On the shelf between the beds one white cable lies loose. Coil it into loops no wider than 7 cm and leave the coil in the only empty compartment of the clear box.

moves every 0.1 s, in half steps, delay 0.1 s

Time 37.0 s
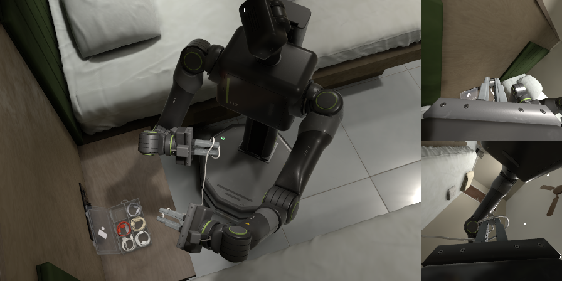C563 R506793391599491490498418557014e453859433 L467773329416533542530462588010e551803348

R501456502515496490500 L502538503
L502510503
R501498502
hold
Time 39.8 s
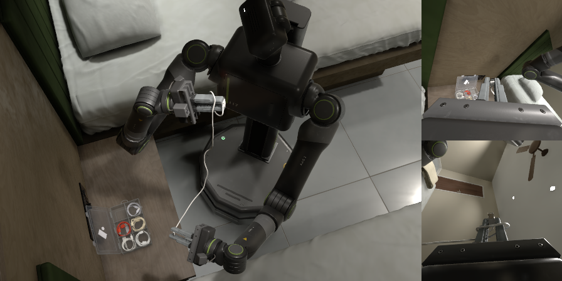C563 R508731395592470476481409538014e433812412 L470833336413523544525445579010e561851368

R513418515495510503500 L519578535567496527500
R509426506492512506500 L523572537574502529500
R507432495484514509500 L531568544568506528500
R501444473465522517500 L544556560543504524500
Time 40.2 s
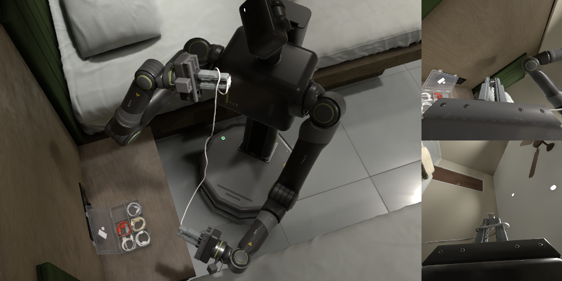C563 R510713397591472469488411544014e432792410 L475851344412483544538419545010e566864382

R495458450442528525500 L554540572517500517500
R489474432431530531500 L557522572497498514500
R485490423428532533500 L557508568489496512500
R484500421427530536500 L553498563485496510500
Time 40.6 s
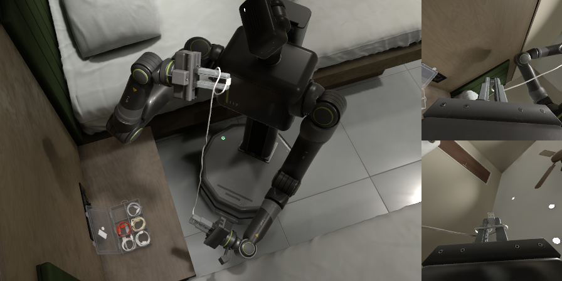C563 R508705385589474462515438577014e437788406 L486859359415467541549420536010e574875400

R484506424427530538500 L550494558484496509500
R483510426425528539500 L545488554484494509500
R482514428425528539500 L542484551484494509500
R482518428427526538500 L540482548484494509500
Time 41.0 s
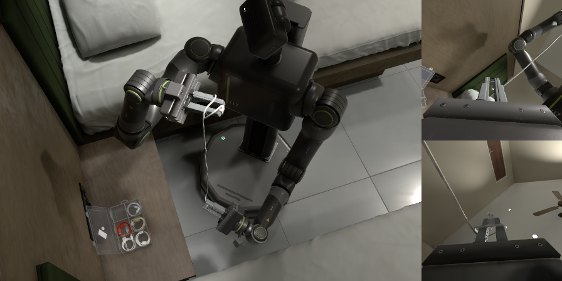C563 R504707368587477457543495590014e442790402 L497857371415466541551429547010e580880414

R482520428427526538500 L540478543486492507500
R482524428426526541500 L540474543483490507500
R479528424426528541500 L540468543480488506500
R478538418427526543500 L540460543476486507500
